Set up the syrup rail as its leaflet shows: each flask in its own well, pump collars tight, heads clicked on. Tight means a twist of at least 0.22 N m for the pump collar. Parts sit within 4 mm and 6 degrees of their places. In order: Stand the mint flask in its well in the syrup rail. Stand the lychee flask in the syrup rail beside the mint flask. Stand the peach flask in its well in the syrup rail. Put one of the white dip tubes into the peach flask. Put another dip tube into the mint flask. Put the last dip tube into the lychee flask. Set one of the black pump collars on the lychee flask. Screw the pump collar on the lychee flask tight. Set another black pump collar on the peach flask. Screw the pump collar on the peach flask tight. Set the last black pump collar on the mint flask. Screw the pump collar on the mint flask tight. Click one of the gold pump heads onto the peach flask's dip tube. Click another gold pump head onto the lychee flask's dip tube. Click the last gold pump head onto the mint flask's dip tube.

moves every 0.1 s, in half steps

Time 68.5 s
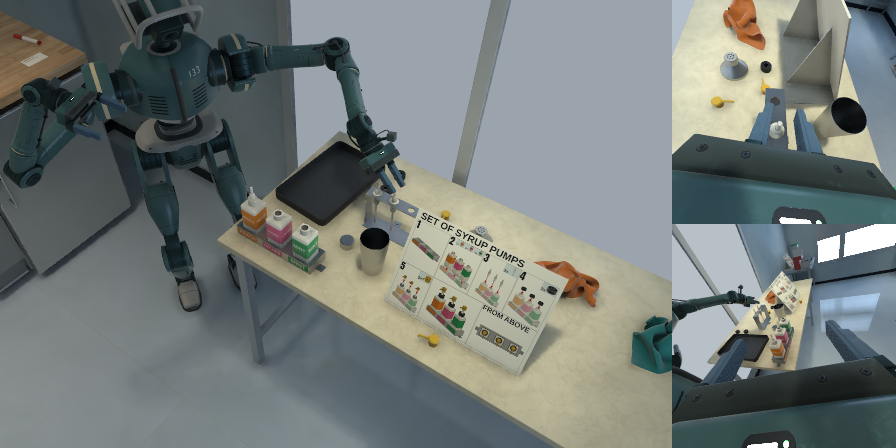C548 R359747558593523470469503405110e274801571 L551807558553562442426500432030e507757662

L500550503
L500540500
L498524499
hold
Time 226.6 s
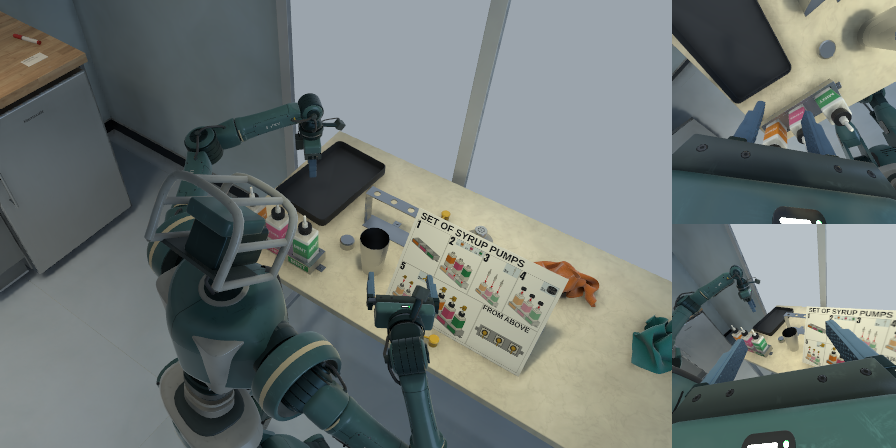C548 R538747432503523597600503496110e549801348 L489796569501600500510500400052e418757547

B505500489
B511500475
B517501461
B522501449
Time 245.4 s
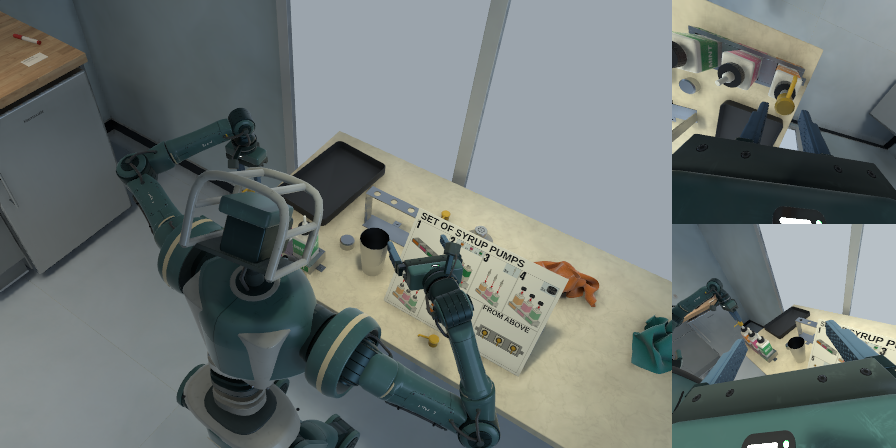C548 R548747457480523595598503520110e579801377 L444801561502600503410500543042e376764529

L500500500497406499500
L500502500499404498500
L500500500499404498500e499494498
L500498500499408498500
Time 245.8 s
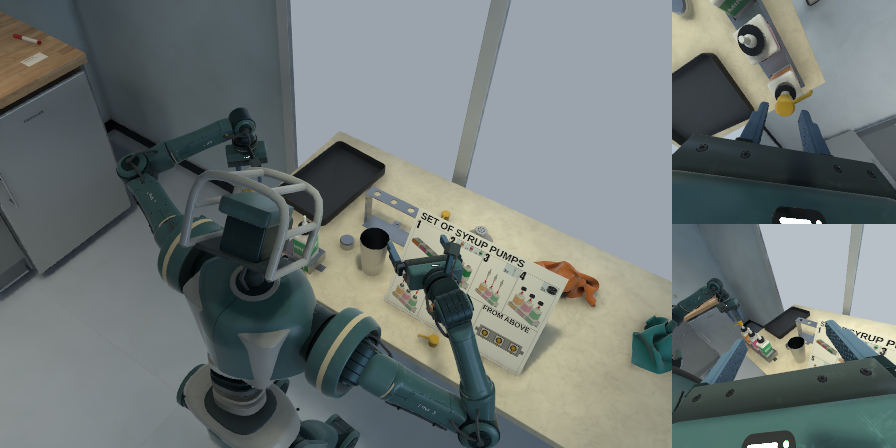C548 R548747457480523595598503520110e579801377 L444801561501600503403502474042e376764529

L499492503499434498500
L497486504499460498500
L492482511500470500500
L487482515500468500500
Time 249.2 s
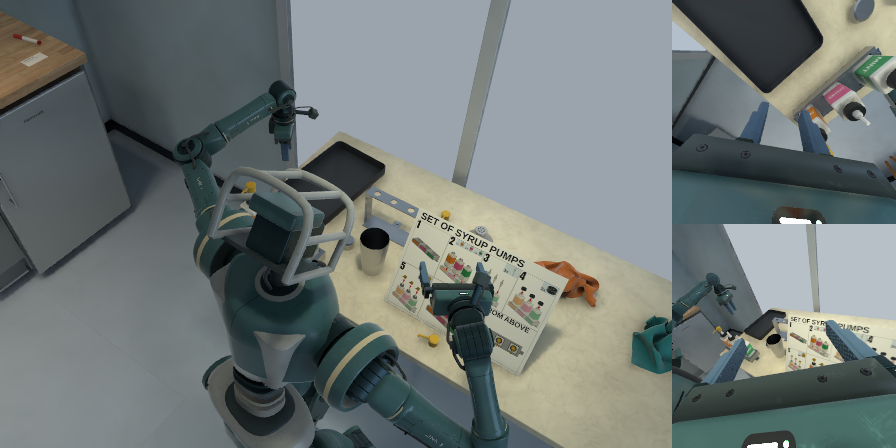C548 R567747437501523597600503498110e580801353 L475797587502600502489502401042e415762545

B522475424
B523474421
B523474421
B522475422
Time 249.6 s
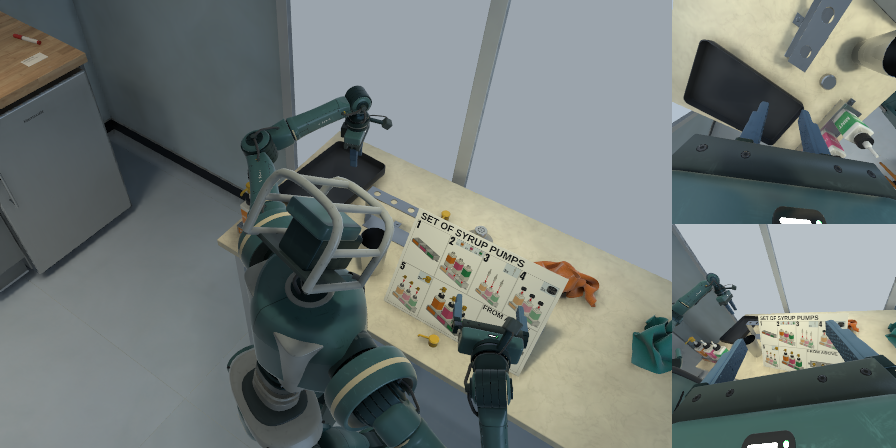C548 R583747412523523595597503475110e576801327 L528797579502600502466502406042e460762552

B521476426
B520478431
B518480438
B516483447
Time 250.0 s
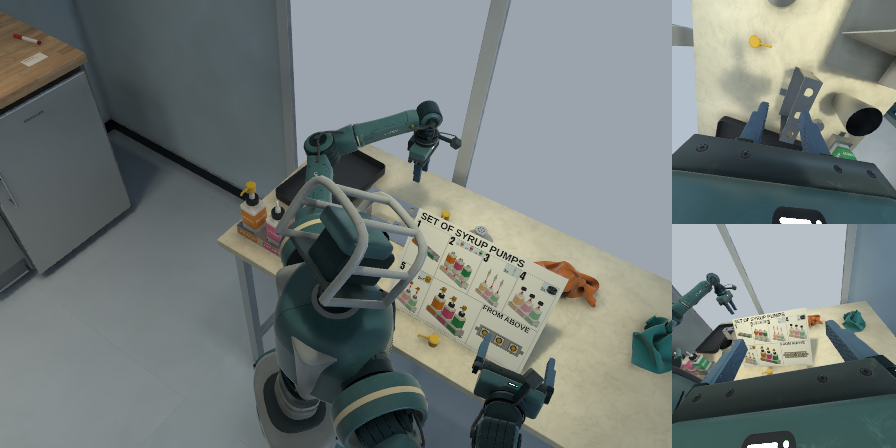C548 R592747387542523588590503456110e567801305 L573797562502600502447502415042e500762550

B513486457
B510489467
B506493478
B503497490
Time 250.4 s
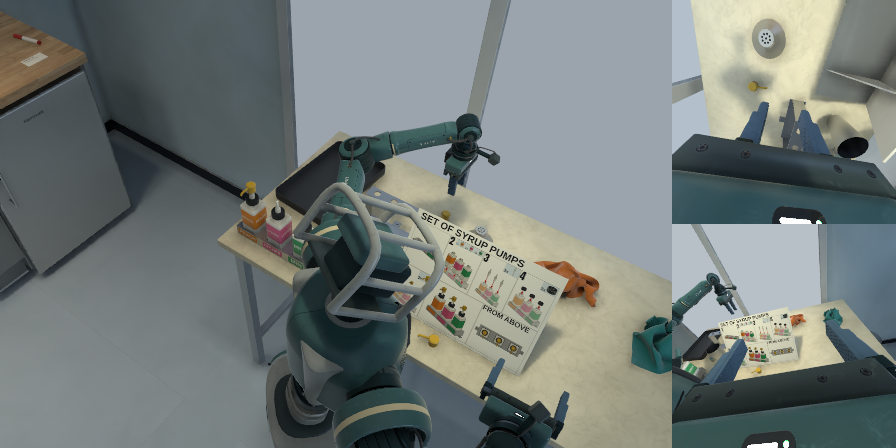C548 R594747374551523583585503447110e561801295 L593796549502600501439503421042e520762545

hold
hold
hold
hold
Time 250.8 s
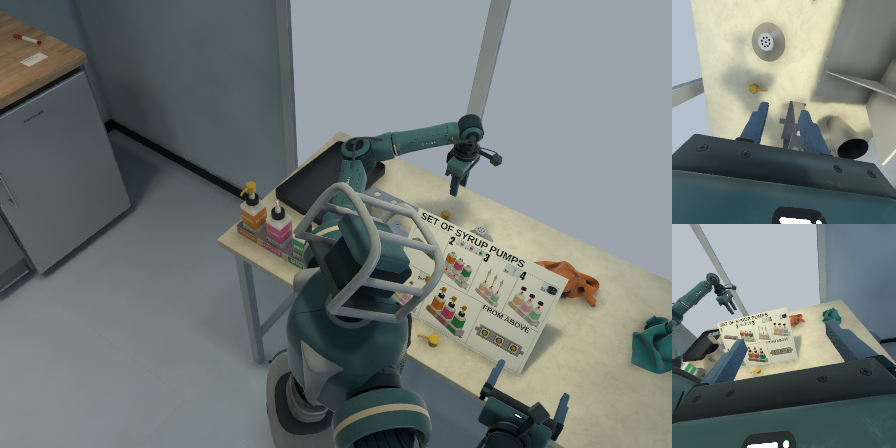C548 R594747374552523583584503446110e561801295 L594797549502600501438503421042e520762545

L500508506500494500504
L501518513500486500500
L501530520500476500500
L501536524500472500500
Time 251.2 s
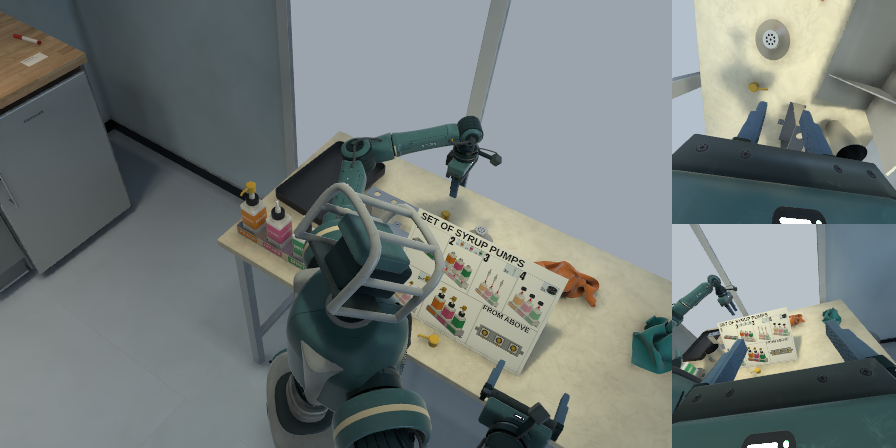C548 R594747374552523583584503446110e561801295 L594800551502600501446502416046e520763545

L501542530500468500500
L502546533500464500500
L503546531499464502500
L503544531499464502500
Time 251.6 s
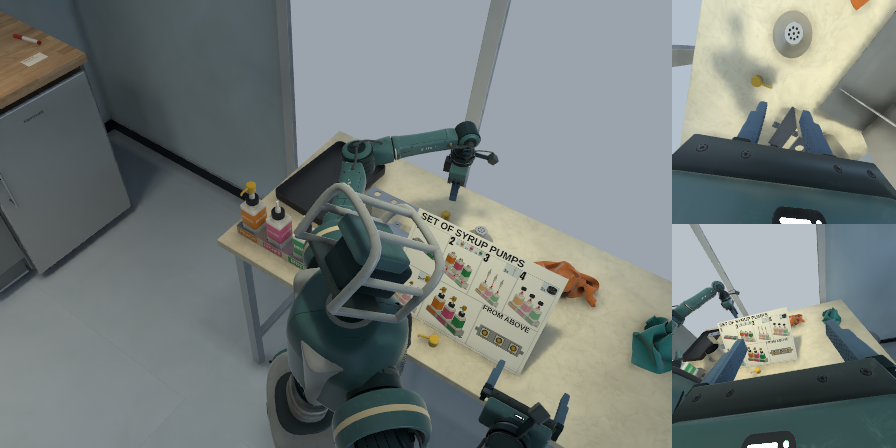C548 R594747374552523583584503446110e561801295 L595808557502600501466502406046e520765545

L503546531500464500500
L503546531501464498500
L503546531500464500500
L503544531500464500500
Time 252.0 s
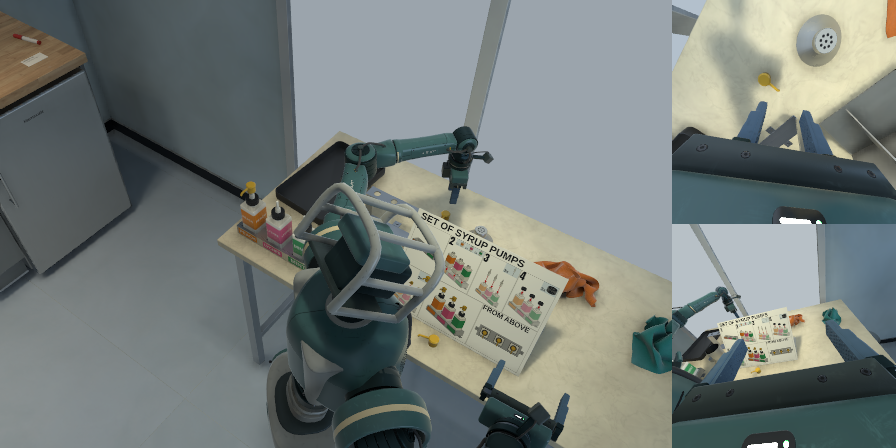C548 R594747374552523583584503446110e561801295 L595819565501600501496501400046e522767545

L503544531500464500500
L503546531500464500500
L503546531500464500500
L502546529500466500500
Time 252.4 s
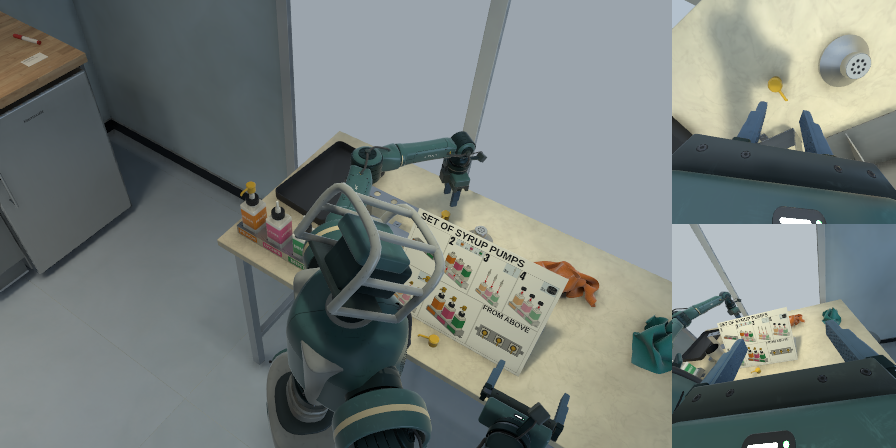C548 R594747374552523583584503446110e561801295 L596828571500600500520500402046e526770544

L501548526500466500500
L502548522500466500500
L502544518500468500500
L501538513502474501500
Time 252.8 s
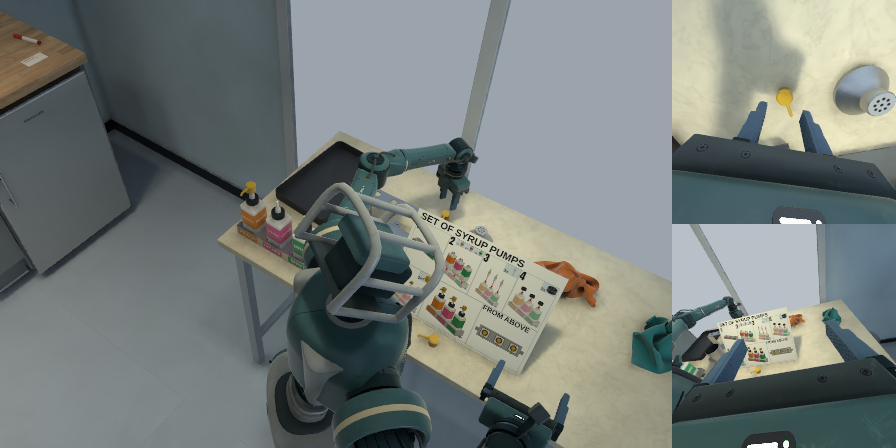C548 R594747374552523583584503446110e561801295 L597839576500600500547500412046e530774542

L500530506502482501500
L499522502500490500500
L500512500
L502504501500498500500
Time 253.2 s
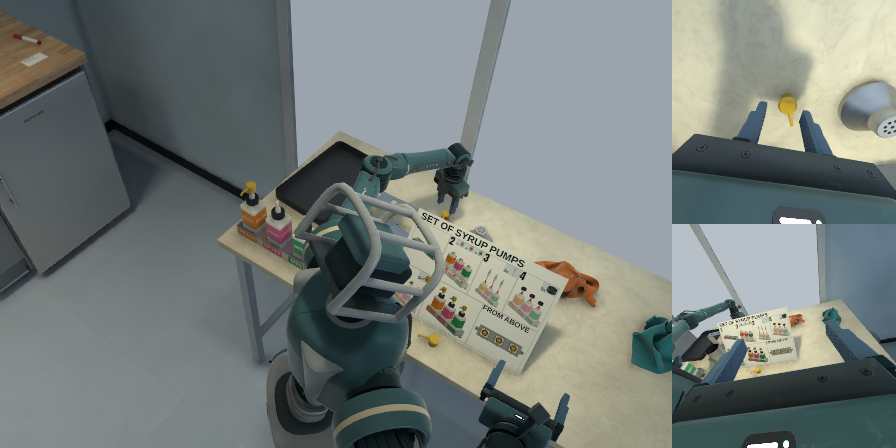C548 R594747374552523583584503446110e561801295 L597845577500600500554500416046e532775542

hold
hold
L502514494
L504532491
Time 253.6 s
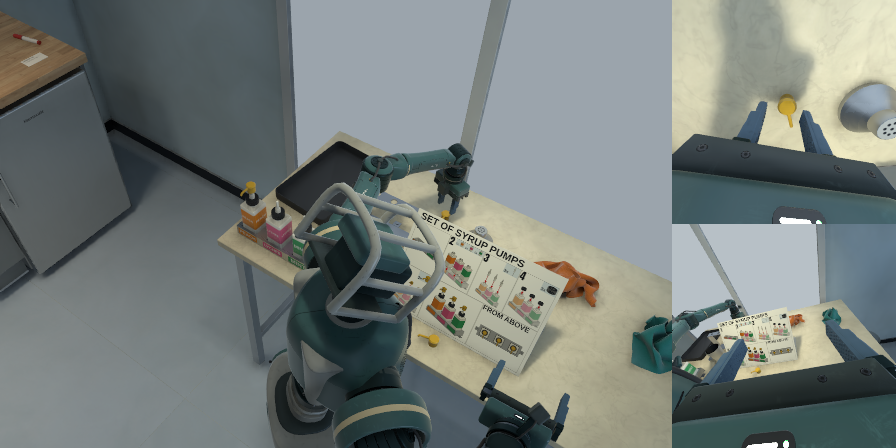C548 R594747374552523583584503446110e561801295 L597845577500600500555500417046e532776542

L504542491
L501540496
L500532500
L499526502
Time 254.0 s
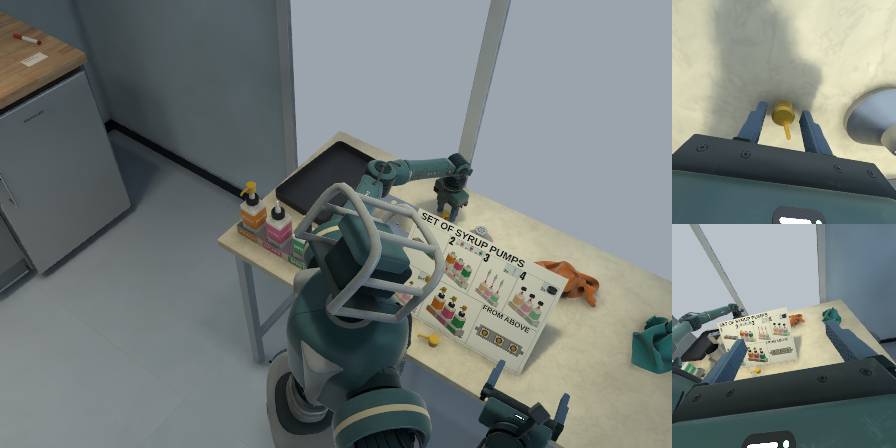C548 R594747374552523583584503446110e561801295 L597853576500600500555500416046e534779540

L500514500
L500504500
hold
L500500500500500500473
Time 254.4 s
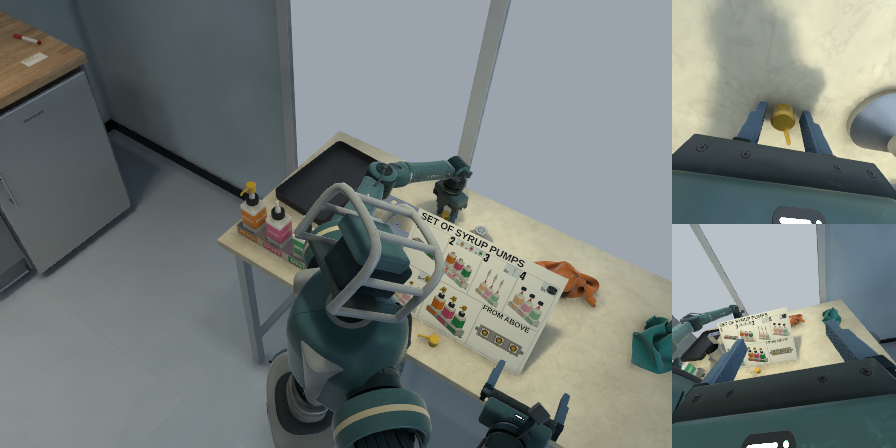C548 R594747374552523583584503446110e561801295 L597856576500600500555500416046e535780540

hold
hold
hold
hold
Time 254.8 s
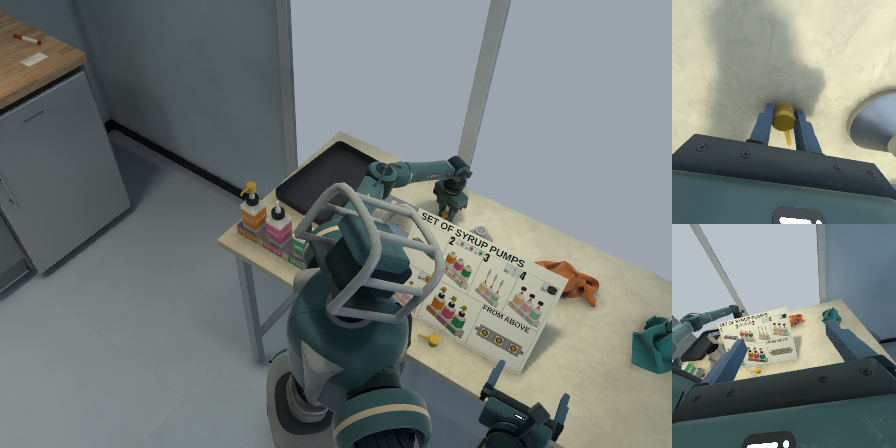C548 R594747374552523583584503446110e561801295 L598856576500600500555500416028e535780540

hold
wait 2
L500476500
L503450497500502500500
L506426490501504498500e480464512
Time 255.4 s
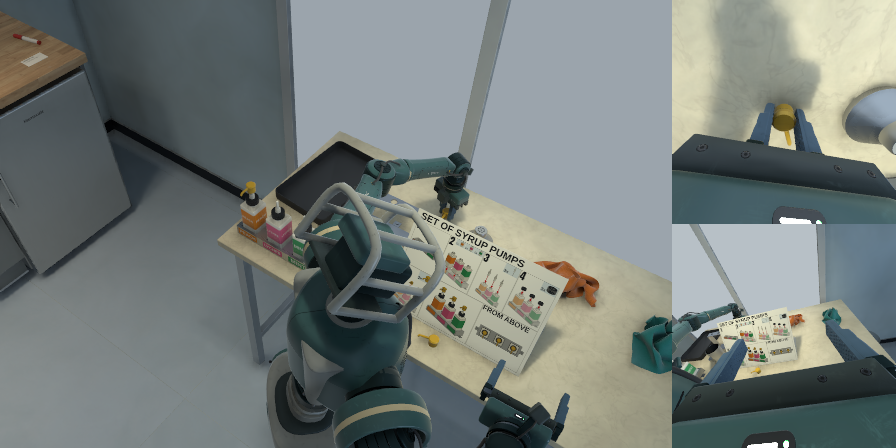C548 R594747374552523583584503446110e561801295 L598851575500600500554500416028e533778541

L512414481500506500500e484460509
L514404475499506502500
L517400472499506502500
L519398469500506500500
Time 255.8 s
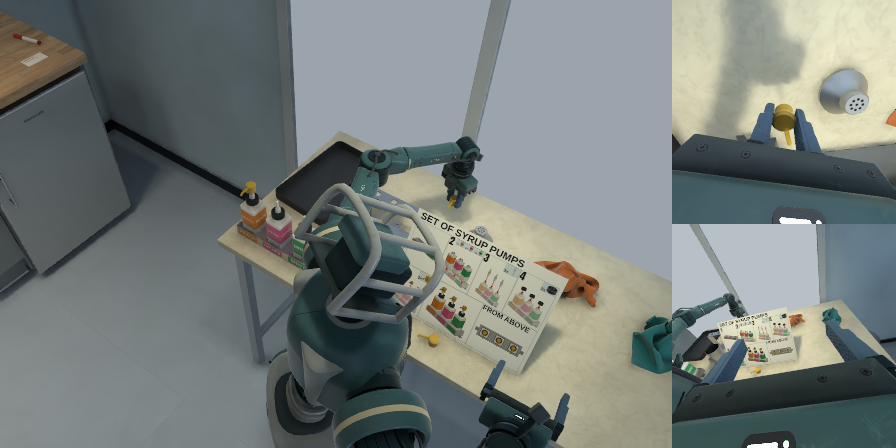C548 R594747374552523583584503446110e561801295 L601831571500600500551500414028e531770543

L519400469500506500500
L520402469498508499500
L520404469498508499500
L517414472499506502500
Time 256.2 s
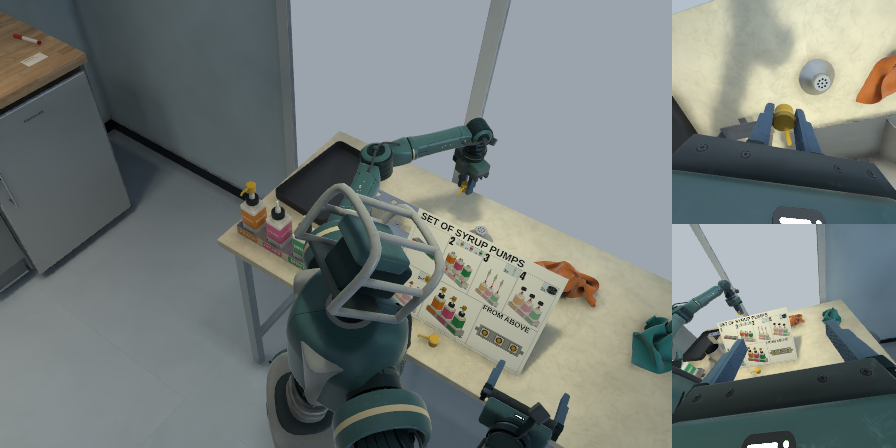C548 R594747374552523583584503446110e561801295 L604809564501600500546500411028e533764542

L513428477499504502500
L511448483
L506468490500502500500
L503486497
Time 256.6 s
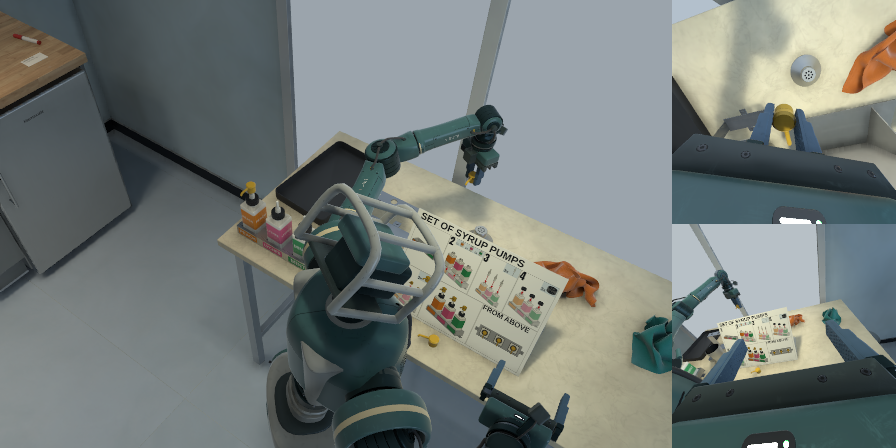C548 R594747374552523583584503446110e561801295 L606797560500600500544500410028e536760540

L500496500
L500500500
hold
B500500501
B498499506
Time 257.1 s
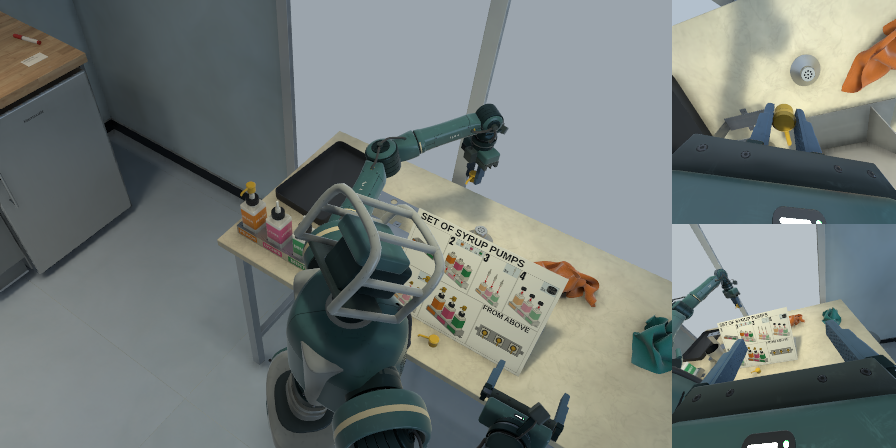C548 R594747374552523583584503446110e561801295 L607797560500600500544500410028e536760540

B495496516
B492492528
B488488539
B485486549
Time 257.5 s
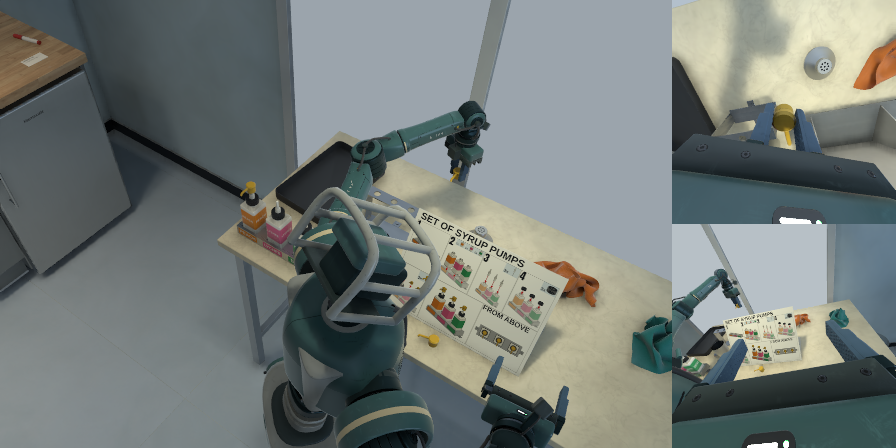C548 R594747377547523585587503452110e567801296 L596797563500600500549500413028e524760539

B483483558
B482481566
B480479572
B479478576
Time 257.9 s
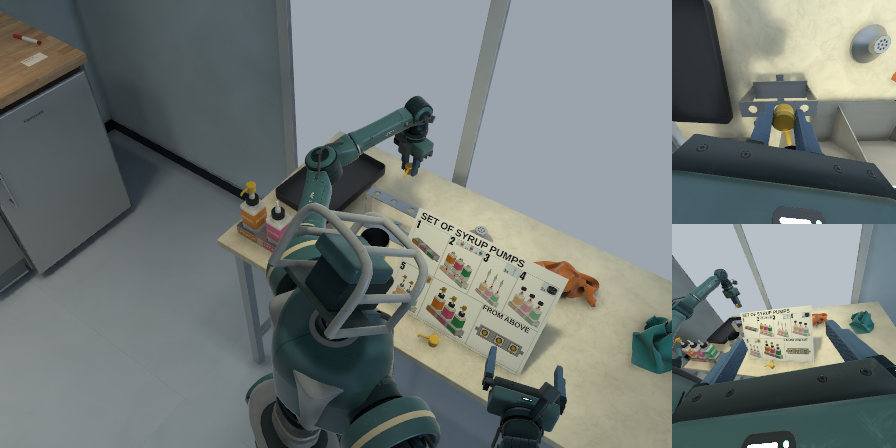C548 R593747386528523593596503471110e581801300 L555797568500600500566500425028e493760531

B478477578
B478477579
B478477578
B479478575
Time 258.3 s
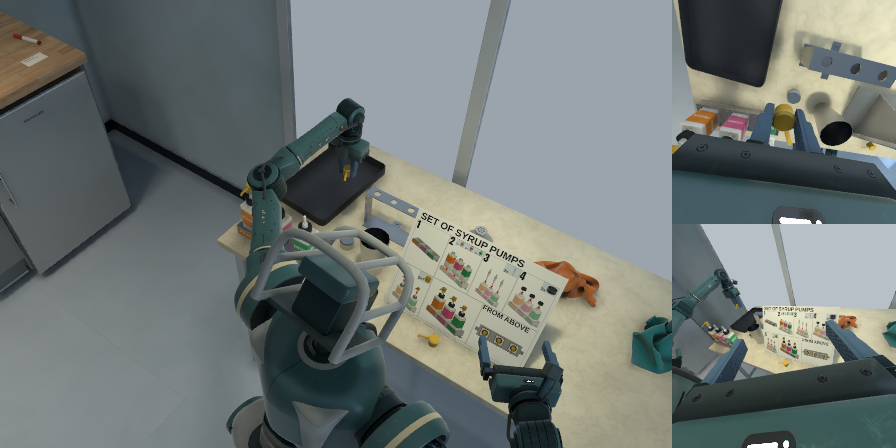C548 R588747395505523597600503494110e598801310 L509797564500600500582500442028e457760513

B480480569
B482482563
B484484556
B487487547
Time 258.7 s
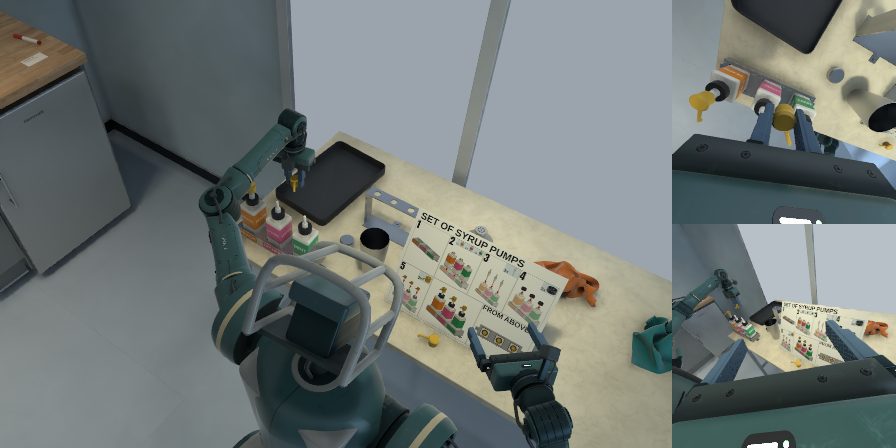C548 R584747401488523597599503511110e609801320 L477797554500600500590500457028e432760492

B490490536
B493493525
B496496513
hold
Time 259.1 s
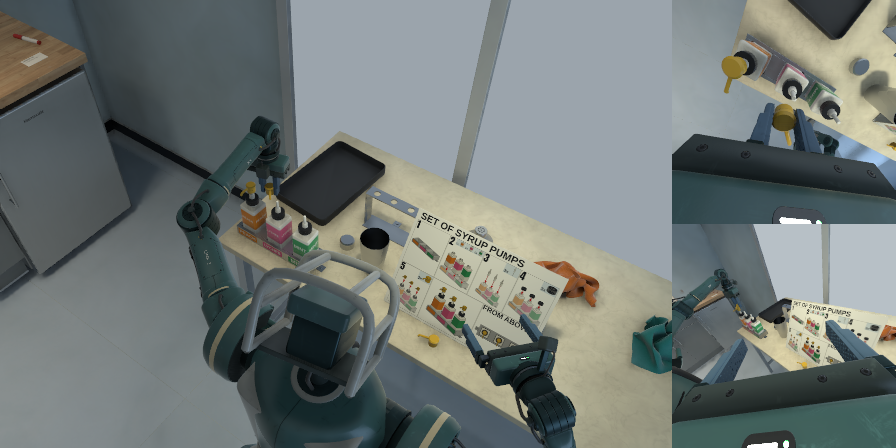C548 R581747405479523595598503521110e613801325 L459796546500600500594500467028e423760483

hold
hold
hold
hold
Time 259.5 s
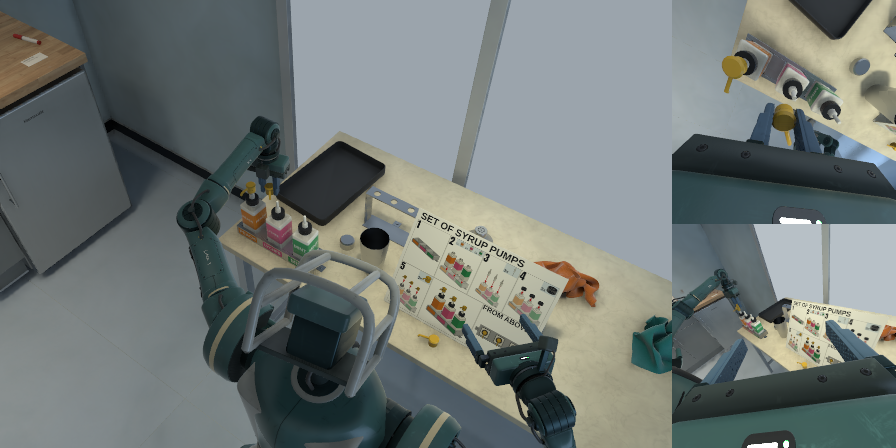C548 R581747405479523595598503521110e613801325 L460797546500600500594500467028e423760483

L504500500500510500500
L508500503500520500500
L512502503500528500500
L514504502500534500500
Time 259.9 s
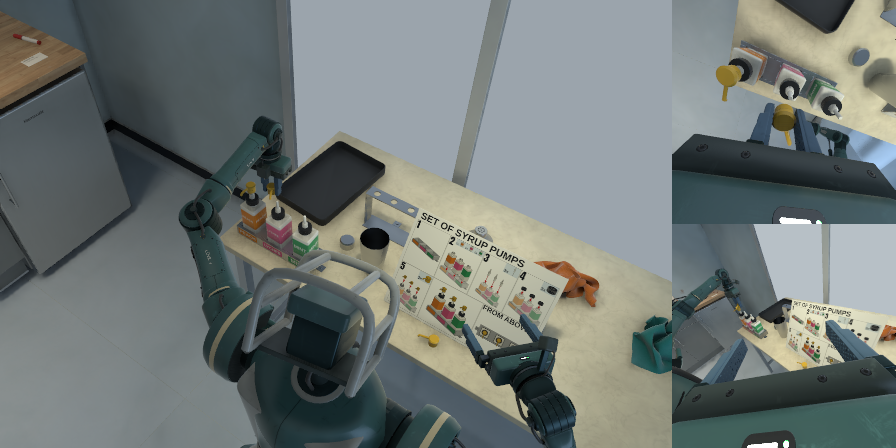C548 R581747405479523595598503521110e613801325 L461797547500600500588500452028e425760483

L512506503500536500500
L510508502500536500500
L507512501500536500500
L507514501500536500500
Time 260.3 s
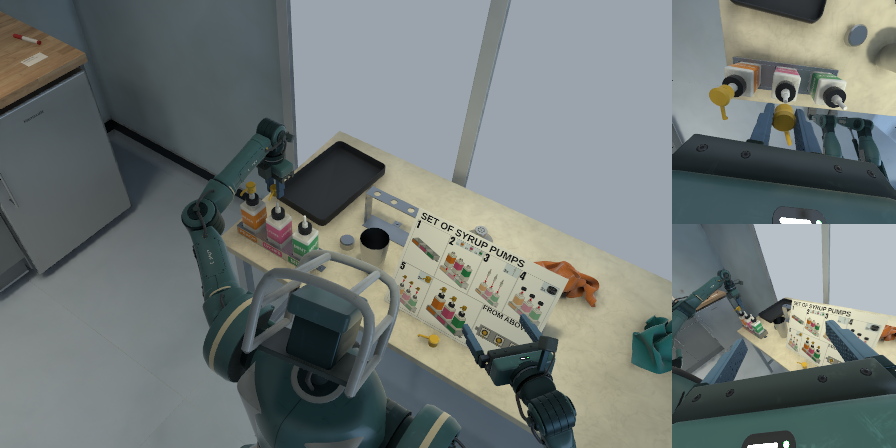C548 R581747405479523595598503521110e613801325 L463799547499600500572500430028e426760484

L505514502500534500500
L503512501500532500500
L502510499500526500500
L500510500500520500500
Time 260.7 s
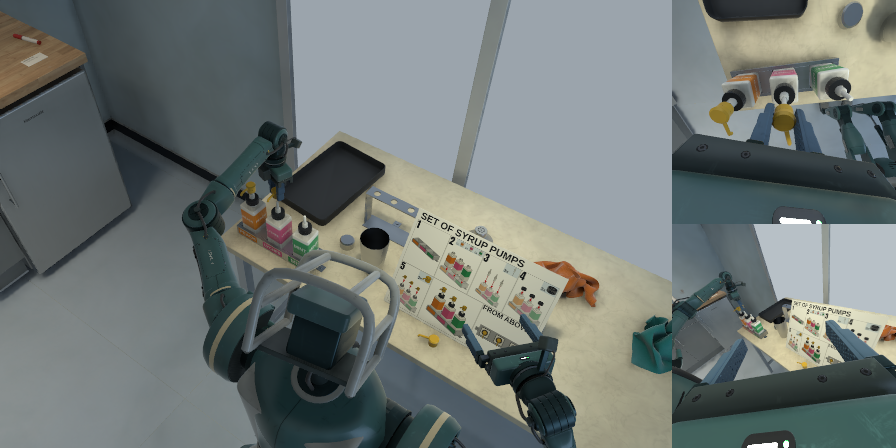C548 R581747405479523595598503521110e613801325 L464801547499600500555501416028e426761484

L500510500500514500500
L500510500500508500500
L500508500
L498506501
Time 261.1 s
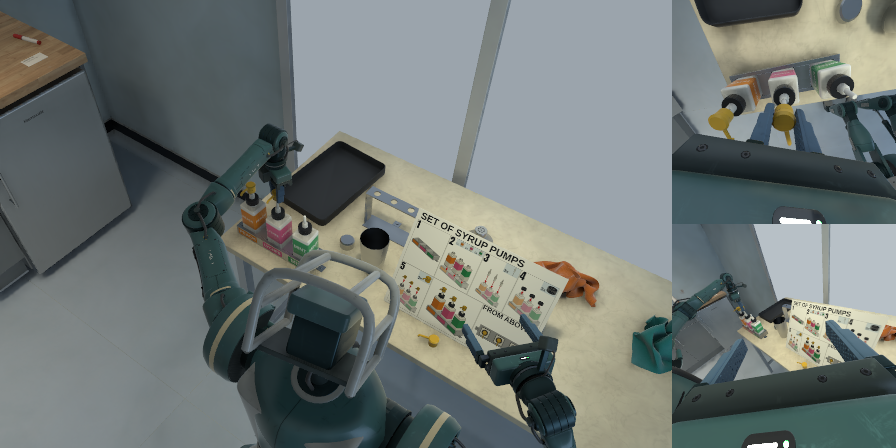C548 R581747405479523595598503521110e613801325 L464803547499600500550501414028e426762484

L498506501
hold
L500502500
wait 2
L499502498500502500500
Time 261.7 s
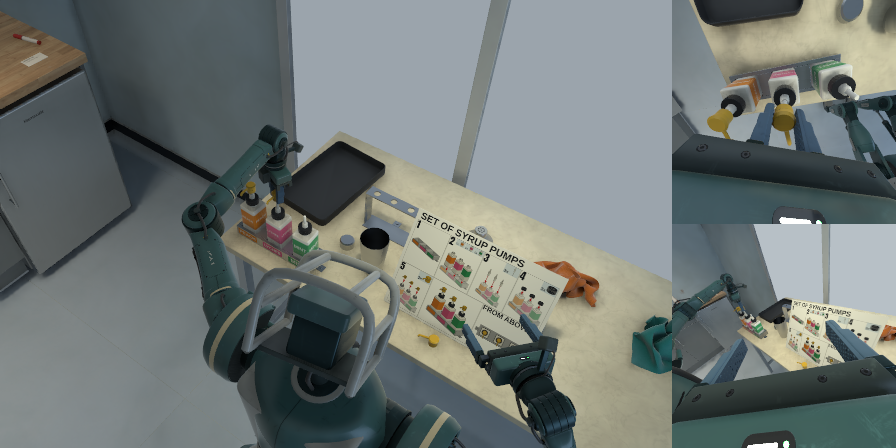C548 R581747405479523595598503521110e613801325 L464804547499600500550501414028e426762484

L501506497500504500500
L501510497500504500500
L500512500
L500512500
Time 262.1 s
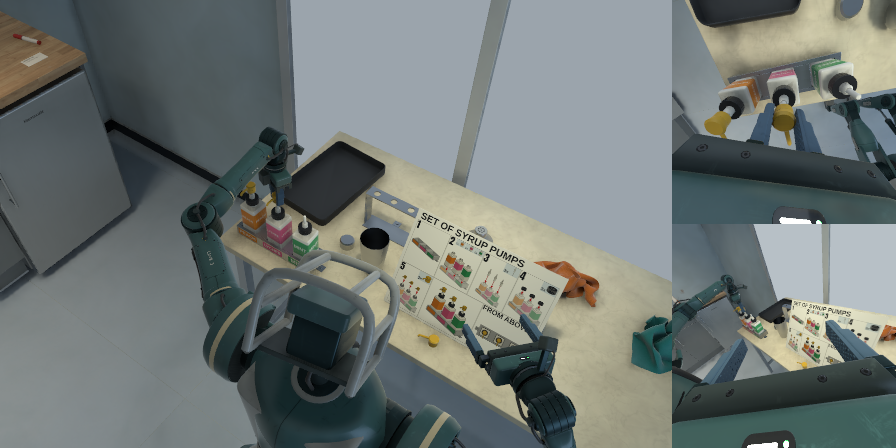C548 R581747405479523595598503521110e613801325 L464806547499600500548501412028e425763484

L500512500
L500512500
L500512500
L500512500
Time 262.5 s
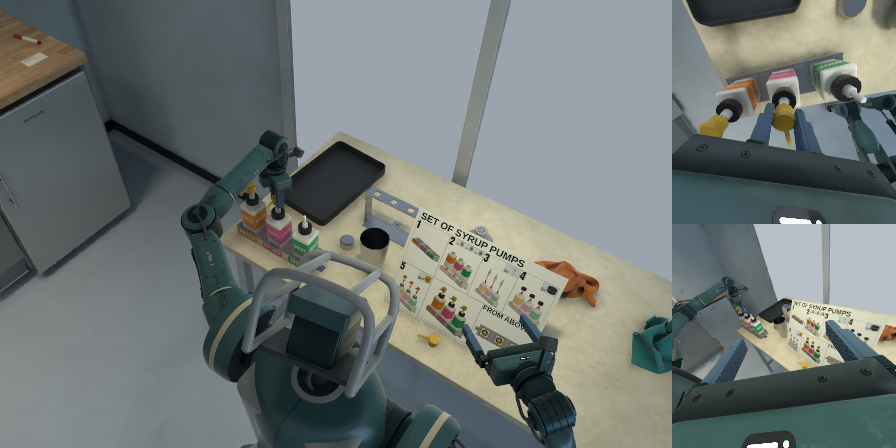C548 R581747405479523595598503521110e613801325 L464809547499600500548501413028e425764484

L500512500
L500512500
L500514500
L500518500
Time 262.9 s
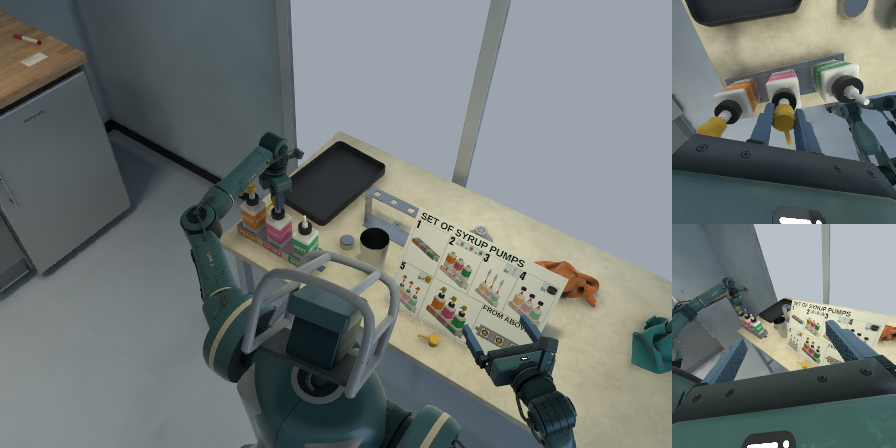C548 R581747404479523595598503521110e613801325 L464810547500600501549501413028e424765483

L500524500
L500528500
L500532500
L498536501
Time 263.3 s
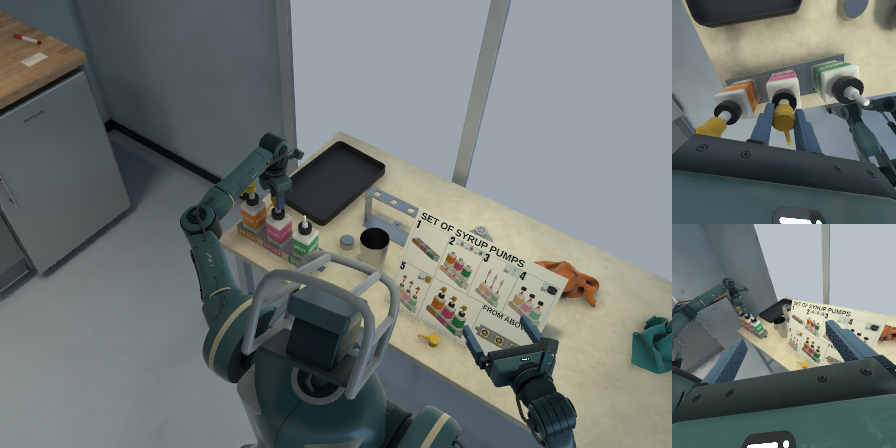C548 R581747404479522595598503521110e613801325 L464810547500600502549501413028e424765483

L499504503
hold
hold
hold
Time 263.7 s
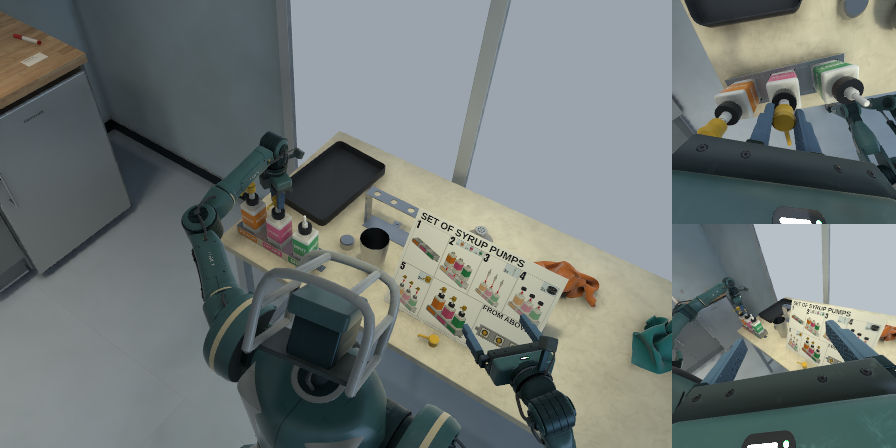C548 R581747405479523595598503521110e613801325 L464810547499600501548501413028e425765484

hold
L500504500500500500500
L499500498
L499492498498502501500
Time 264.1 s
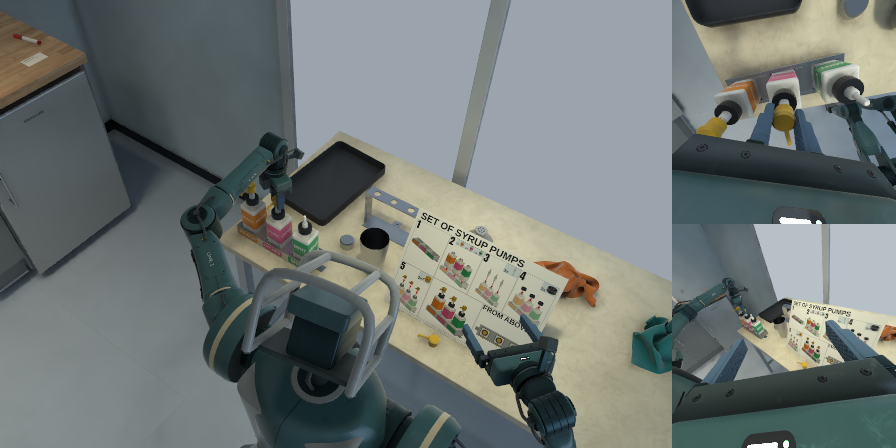C548 R581747405479523595598503521110e613801325 L464810547500600501549501413028e424765483

L500486500
L502488499
L502494499
hold
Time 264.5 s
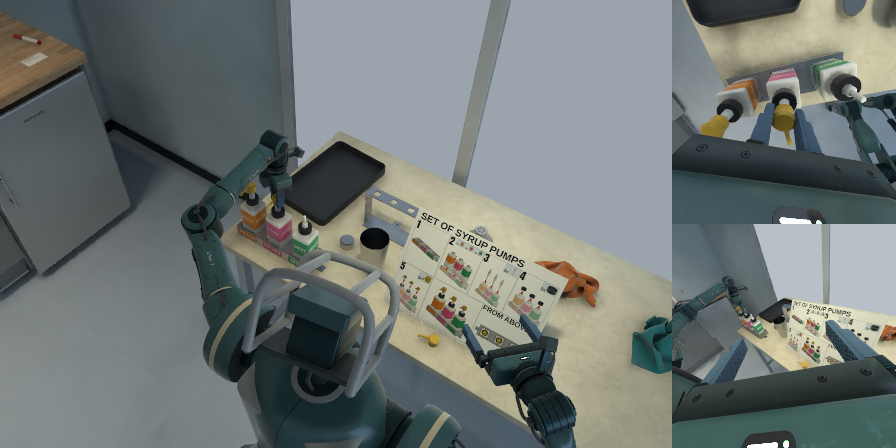C548 R581747405479523595598503521110e613801325 L464808547499600500548501412028e425764484

hold
L500506500500498500500
L500512500502498499515
L500512500
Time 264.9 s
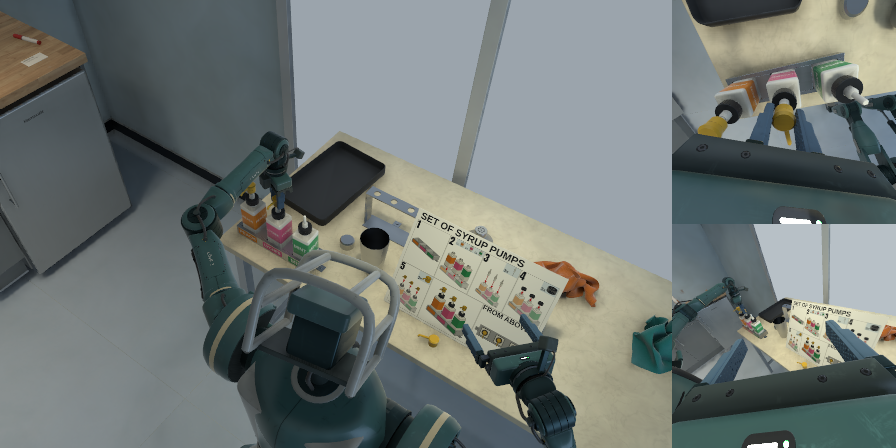C548 R581747405479523595598503521110e613801325 L464810547499600501549501413033e425764484

L500504500499500498500
hold
L501496502
L501476502
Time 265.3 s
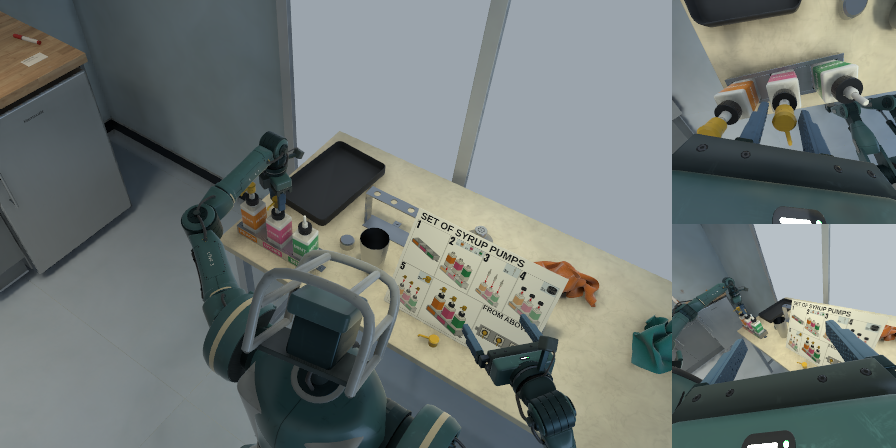C548 R581747405479523595598503521110e613801325 L464809547500600500549500413043e425765484

L504452498
L519436485502502495500
L540434471506504489500
L562460452507504486500
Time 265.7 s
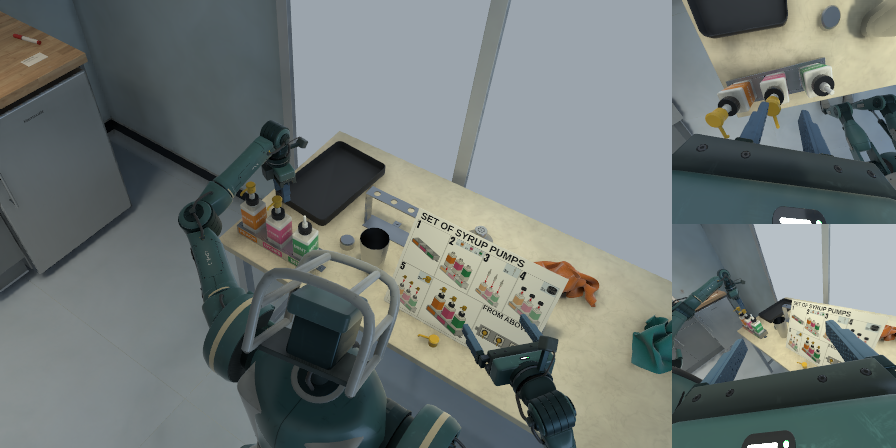C548 R581747405479523595598503521110e613801325 L470796543505600503547500412043e424761483

L582494439506504484504
L589518434505506482500
L589528434503506483500
L586532433505506482500
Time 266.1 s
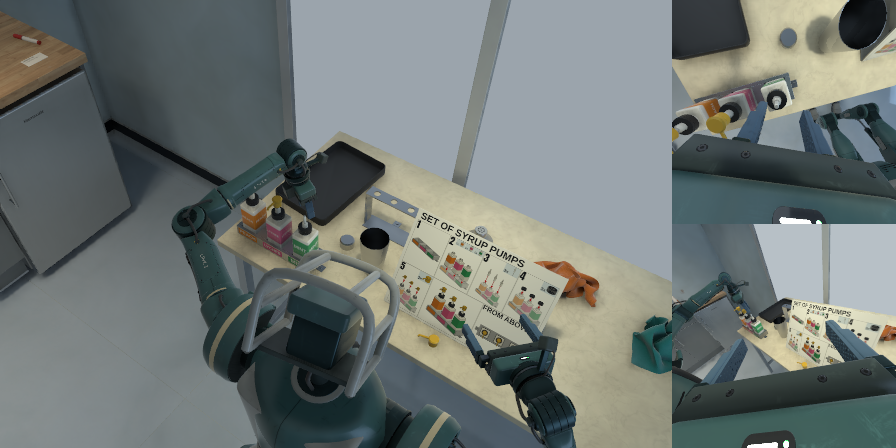C548 R581747405479523595598503521110e613801325 L488800528517598507543499410047e420764482

L587534435506506484500e497510499
L587536435506506484500e503510503
L589536434505506482500e509512505
L585536435505504482500e511514506
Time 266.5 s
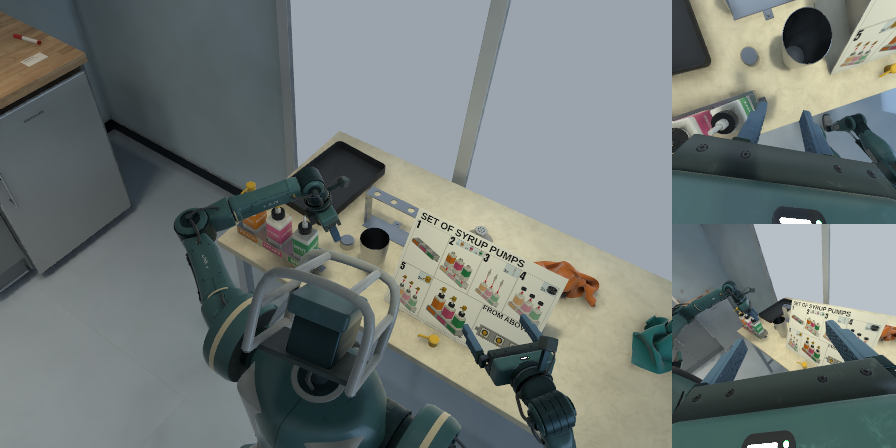C548 R581747405479523595598503521110e613801325 L507807514529595510539498408047e421766482

L584536434505504482500e519514507
L584534434506506484500
L587534435506506484500
L585534435505506482500
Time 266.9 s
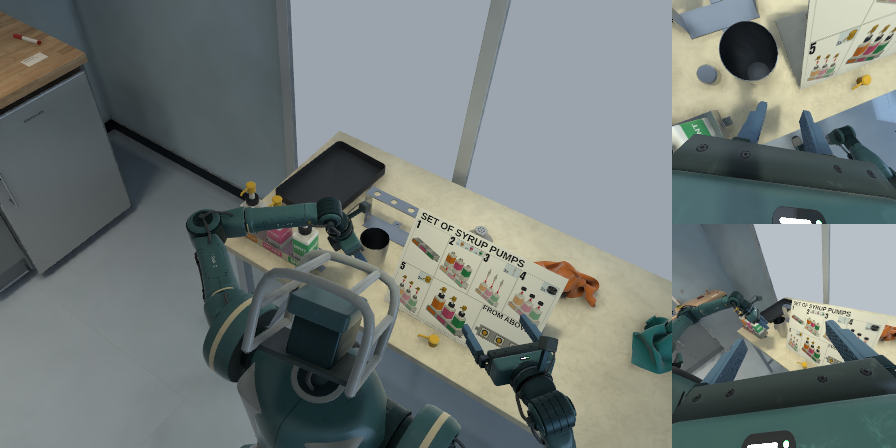C548 R581747405479523595598503521110e613801325 L525814499541590513536497407047e427770484

L585534435507506481500
L585534435508506483500
L586534433506506484500
L584532434506506484500e564526511
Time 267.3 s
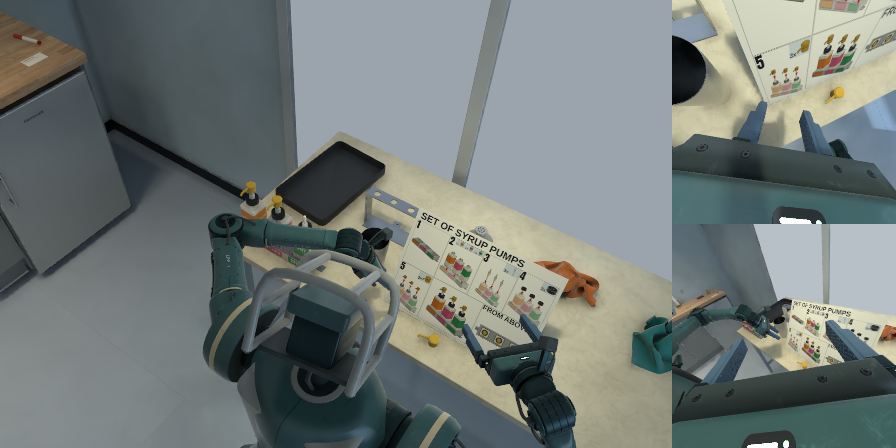C548 R581747405479523595598503521110e613801325 L543822485552584515531497405047e438776487

L585532435508506483500e567530507
L585532435508506483500e573536502
L584534434505506482500e575544495
L584536434505506482500e575544490
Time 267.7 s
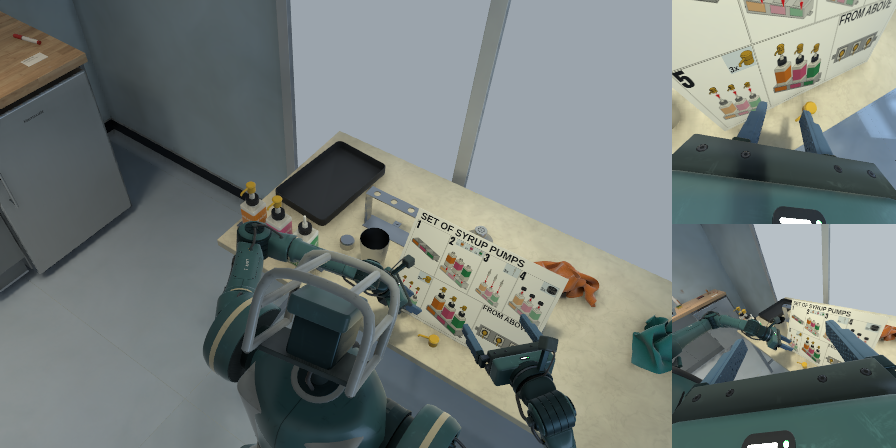C548 R581747405479523595598503521110e613801325 L561829470563576516526498404047e454783487

L581536437508506483500
L569542445507504486500
L555546457505504487500
L532544474504504489500
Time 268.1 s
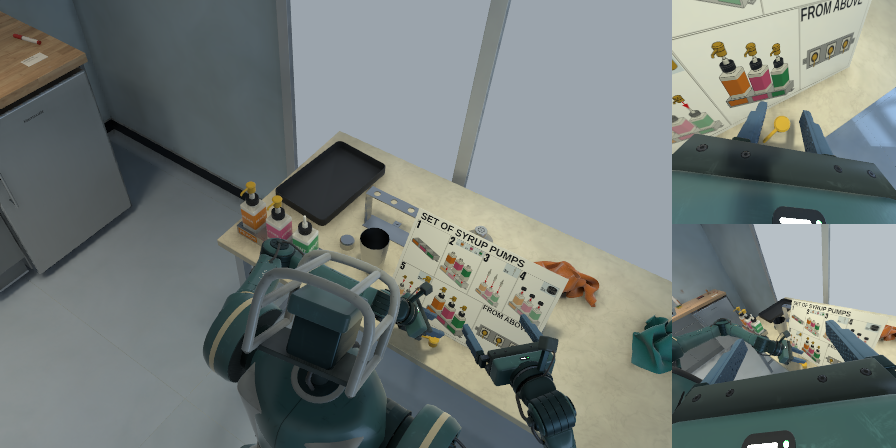C548 R581747405479523595598503521110e613801325 L575838459571568516523499403047e467794483

L513536490
L501520497501500497500
L500506500
hold
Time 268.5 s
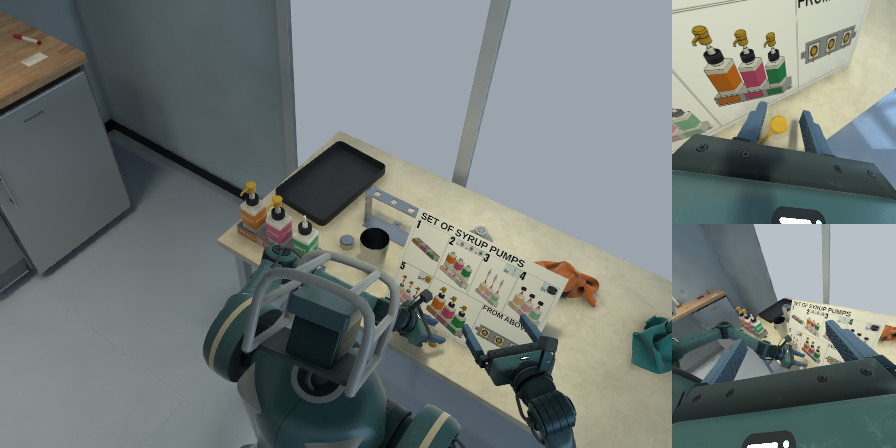C548 R581747405479523595598503521110e613801325 L576841459573567517523500403047e468798481

hold
L500516500
L500534500
L500544500
